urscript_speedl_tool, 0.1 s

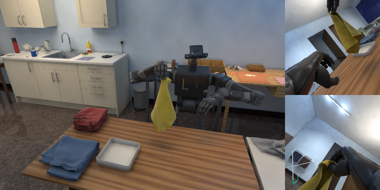R 118 382 1036, -6 50 -86, -3 -87 -50, 0, tips 17 45 121, 22 60 125, 4 58 124, -12 54 122, -27 57 109. L 359 621 1033, -49 76 -42, 58 64 50, 44, tips 15 -17 124, 21 -76 125, 4 -77 125, -12 -77 122, -27 -79 110. Base. Camera 843, -1 42 91, 100 2 0

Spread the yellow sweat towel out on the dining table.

speedl(in_tool([0.000, 0.000, 0.000, 0.00, 0.00, 0.00]), a=5) # right
rq_move(255) # right
set_thumb([0.000, 0.000, 0.000]) # right
set_index([0.000, 0.000, 0.000]) # right
set_middle([0.000, 0.000, 0.000]) # right
set_ring([0.000, 0.000, 0.000]) # right
set_little([0.000, 0.000, 0.000]) # right
speedl(in_tool([0.000, 0.000, 0.000, 0.00, 0.00, 0.00]), a=5) # left
rq_move(138) # left
set_thumb([0.000, 0.000, 0.000]) # left
set_index([0.000, 0.000, 0.000]) # left
set_middle([0.000, 0.000, 0.000]) # left
set_ring([0.000, 0.000, 0.000]) # left
set_little([0.000, 0.000, 0.000]) # left
set_base([0.000, 0.000, 0.00])
